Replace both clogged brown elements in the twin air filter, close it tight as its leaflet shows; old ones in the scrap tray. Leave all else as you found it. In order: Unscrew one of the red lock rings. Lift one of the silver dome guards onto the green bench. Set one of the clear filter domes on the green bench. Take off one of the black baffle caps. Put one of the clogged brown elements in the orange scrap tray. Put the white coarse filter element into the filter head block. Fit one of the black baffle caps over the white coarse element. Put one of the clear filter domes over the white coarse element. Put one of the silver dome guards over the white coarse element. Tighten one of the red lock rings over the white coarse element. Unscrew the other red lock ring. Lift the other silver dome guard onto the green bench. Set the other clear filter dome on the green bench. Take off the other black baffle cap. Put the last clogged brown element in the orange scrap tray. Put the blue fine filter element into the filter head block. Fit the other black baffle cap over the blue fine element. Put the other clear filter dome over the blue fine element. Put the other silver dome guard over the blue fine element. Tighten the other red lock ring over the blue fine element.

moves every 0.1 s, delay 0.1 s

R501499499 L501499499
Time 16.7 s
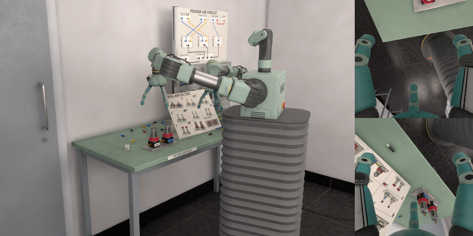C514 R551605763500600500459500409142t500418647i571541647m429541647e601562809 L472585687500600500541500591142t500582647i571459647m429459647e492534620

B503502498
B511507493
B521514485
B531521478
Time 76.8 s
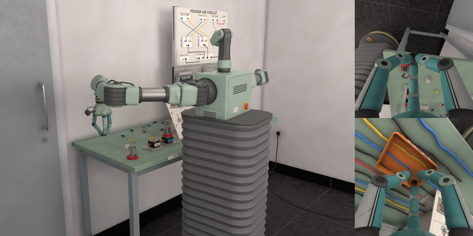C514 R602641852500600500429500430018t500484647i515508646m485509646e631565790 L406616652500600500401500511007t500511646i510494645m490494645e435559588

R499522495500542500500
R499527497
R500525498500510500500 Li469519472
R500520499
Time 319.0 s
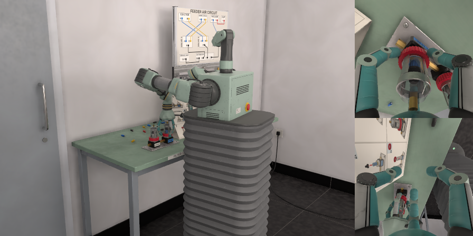C514 R524617775500600500543500410053t500466647i530517647m470518647e588566802 L482644742500600500541500409059t500537647i533481646m468481646e457553684

Lt500502500
Lt500502500
Li501499500m499499500
L500499498500487500500t500501500
L500499498500463500500t500501500
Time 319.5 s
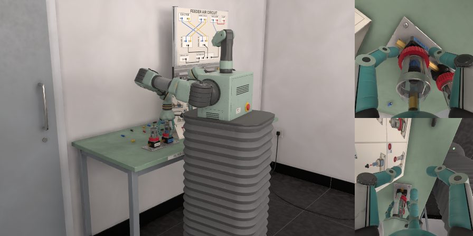C514 R524616775500600500543500410053t500466647i530517647m470518647e588566802 L482644742500600500543500410063t500539646i534480646m466480646e457553684

L500499499500440500500
L500499499500426500500
L500499499500420500500
L500498498501419500500e496511498
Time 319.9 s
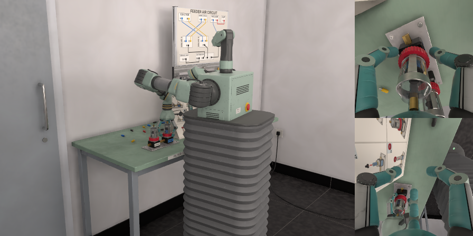C514 R524616775500600500543500410053t500466647i530517647m470518647e588566802 L482644742500600499587500450064t500540646i535480646m466480646e456554684

L501498498501418500500
L501499498500418500500
L501499498500418500500
L500499499500418500500
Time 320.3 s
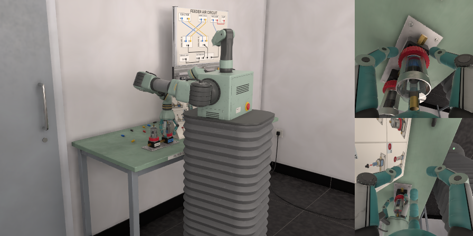C514 R524616775500600500543500410053t500466647i530517647m470518647e588566802 L482644742500600500593500537064t500540646i535480646m466480646e455557683

L500498499500419500500
L500498499500419500500
L500499498500418500500e497516498
L501499498500418500500
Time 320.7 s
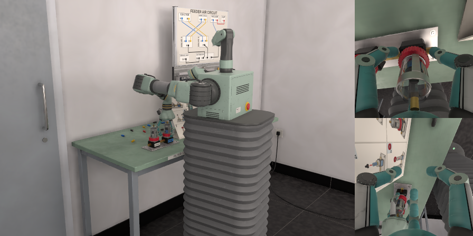C514 R524617775500600500543500410053t500466647i530517647m470518647e588566802 L482644742501600500529500596064t500540646i535480646m466480646e454560682

L501499498500418500500
L501499498500419500500
L501499499500419500500
L500499499500418500500
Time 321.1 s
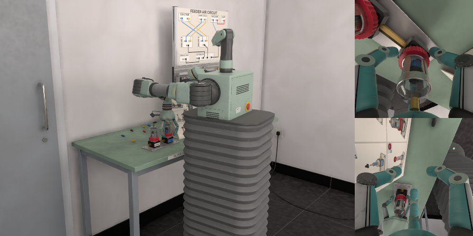C514 R524616775500600500543500410053t500466647i530517647m470518647e588566802 L482644742500600500435500576064t500540646i535480646m466480646e453566681

L500498499500418500500
L500498498500418500500
L500499498500418500500
L500499498500418500500e501525497
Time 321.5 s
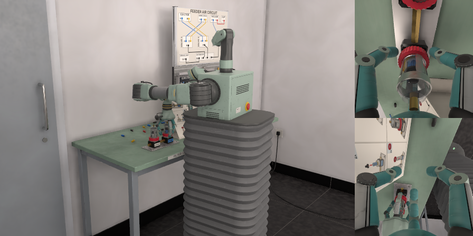C514 R524616775500600500543500410053t500466647i530517647m470518647e588566802 L482644742500600500400500496064t500540646i535480646m466480646e452572680

L500499499500432500500t500496500i496502500m504503500
L501499499500456500500
Lt500496500i496502500
Lt500496500i496502500m504502500
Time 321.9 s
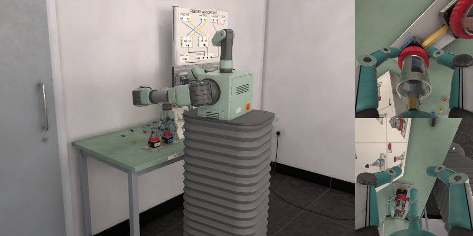C514 R524616775500600500543500410053t500466647i530517647m470518647e588566802 L482644742500600500419500442057t500537646i532481646m468482646e452577679

L500499498500498500500t500496500i496502500m500500501
Lt500496499i495503499m505503499
L500499498t500485495i481511493m520512492
Lt500475490i469518484m532519483
L501498499500514500500t500473488i466520481m534521480
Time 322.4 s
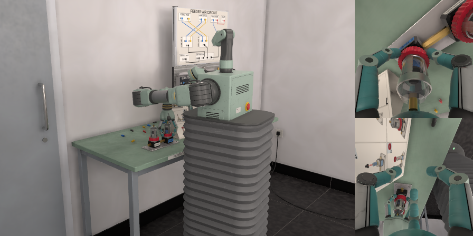C514 R524616775500600500543500410053t500466647i530517647m470518647e588566802 L482644742500600500421500439053t500534646i530483646m470482646e452577679

L501498499500537500500t500474489i467519482m533520482
L500498499500560500500i469518483m532519483
L500498499500574500500t500475490
L500498499500580500500i470518484
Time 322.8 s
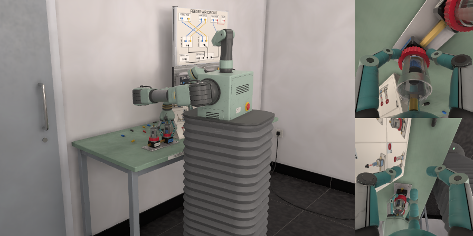C514 R524616775500600500543500410053t500466647i530517647m470518647e588566802 L482644742500600500406500465051t500533646i528483646m471483646e452575679

L500498499501581500500
L500498499501582500500
L501498499501582500500
L501498499500582500500t500476490m531519483
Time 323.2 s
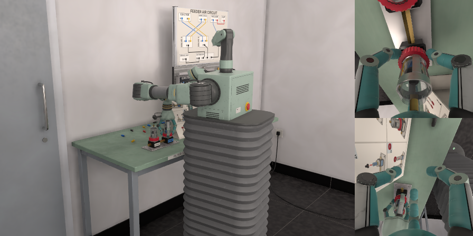C514 R524616775500600500543500410053t500466647i530517647m470518647e588566802 L482644742500600500420500560051t500533646i528483646m471483646e453567681

L501498499500581500500
L501498499500581500500
L501498498500582500500
L501498498500582500500
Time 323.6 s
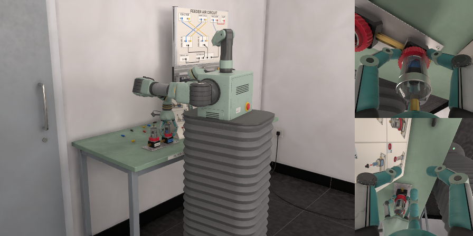C514 R524617775500600500543500410053t500466647i530517647m470518647e588566802 L482644742500600500496500600051t500533646i528483646m471483646e454562682

L501498498500582500500
L501498498500582500500
L501498498500582500500
L501498498500582500500
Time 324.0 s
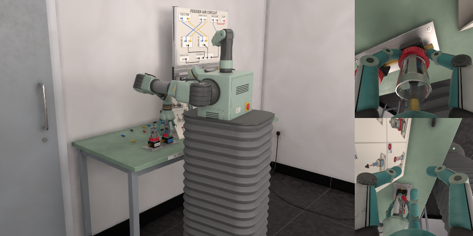C514 R524617775500600500543500410053t500466647i530517647m470518647e588566802 L482644742500600500568500573051t500533646i528483646m471483646e455559683

L501498498500582500500
L500498498500582500500
L500498498500581500500
L500498498500581500500
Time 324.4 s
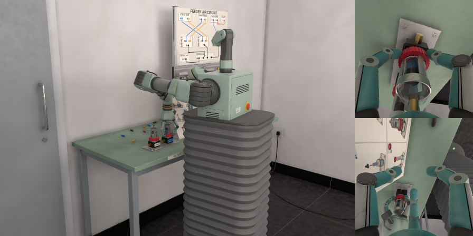C514 R524617775500600500543500410053t500466647i530517647m470518647e588566802 L482644742500600500598500481051t500533646i528483646m471483646e456555684

L500498498500581500500
L500498498500569500500
L500498498500545500500
hold
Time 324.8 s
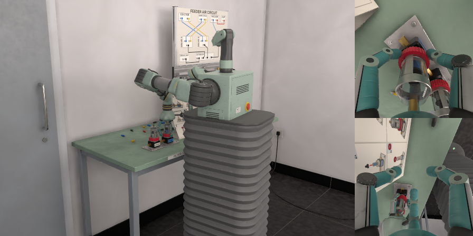C514 R524616775500600500543500410053t500466647i530517647m470518647e588566802 L482644742500600500552500414051t500533646i528483646m471483646e457553684

hold
hold
hold
Lt500481494i476514489m525515489
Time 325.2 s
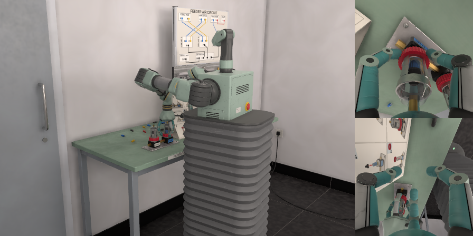C514 R524616775500600500543500410053t500466647i530517647m470518647e588566802 L482644742500600500542500409055t500535646i530482646m469482646e457553684

Lt500494498i492505497m509505497
Lt500501500i501500500m499500500
Lt500502500i501499500m498499500
Lt500503500i502499500m498499500
Lt500503500i502499500m497499500
Li502499500m498499500
Lt500501500
L501499499500496500500t500501500i502499500m499499500
L501499499500475500500i502499500m499499500
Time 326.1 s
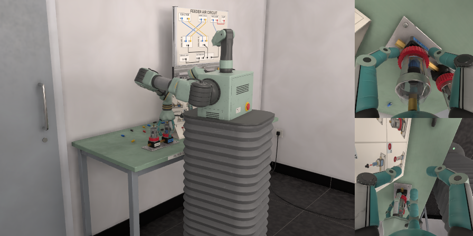C514 R524616775500600500543500410053t500466647i530517647m470518647e588566802 L482644742500600500542500409061t500538646i533481646m466481646e457553684

L501499499500451500500t500501500
L501499498500432500500e497510498
L500498498500423500500t500501500m499500500
L500498498500420500500
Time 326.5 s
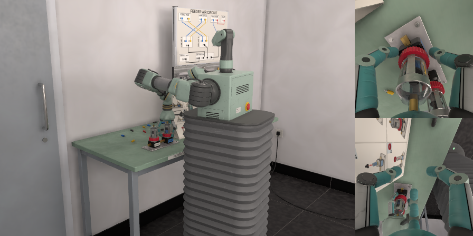C514 R524617775500600500543500410053t500466647i530517647m470518647e588566802 L482644742500600500587500450063t500539646i534480646m466480646e456555684

L500498499500419500500
L500499499500418500500t500501501
L500499498500418500500
L500499498501418500500
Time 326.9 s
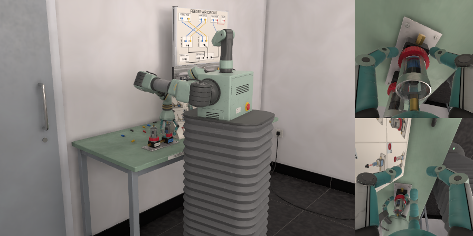C514 R524616775500600500543500410053t500466647i530517647m470518647e588566802 L482644742500600500593500537064t500541647i534480646m465480646e455558683

L501499498500418500500
L501499498500418501500
L501498499500418500500
L500499499500418500500e497516498
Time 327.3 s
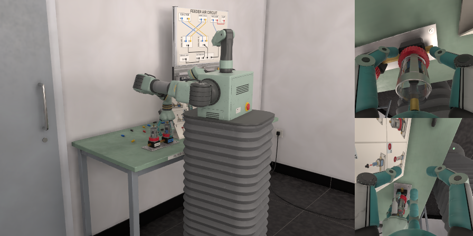C514 R524616775500600500543500410053t500466647i530517647m470518647e588566802 L482644742500600500529500596064t500541647i534480646m465480646e454561682

L500499499500419500500
L500499498500419500500
L500499498500419500500
L501498498500418500500
